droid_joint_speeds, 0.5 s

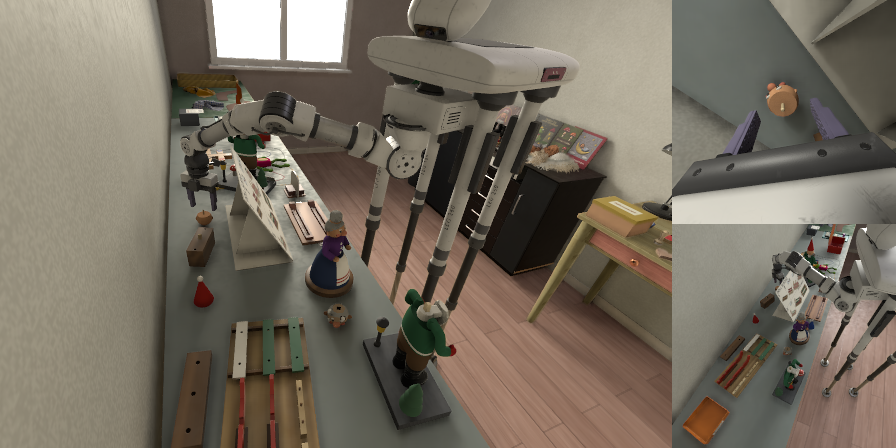R joints 29 110 142 64 -138 -59 -109, 668 -479 76, -1 0 -100, -64 77 0, 70. Torso joints 682. Base. Camera 985 577 716, -56 -62 -55, -78 62 9

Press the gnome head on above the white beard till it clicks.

[-0.06, -0.26, -0.19, -0.10, 0.32, -0.01, -0.11, 0.36, 0.002, 0.000, 0.000, 0.000]
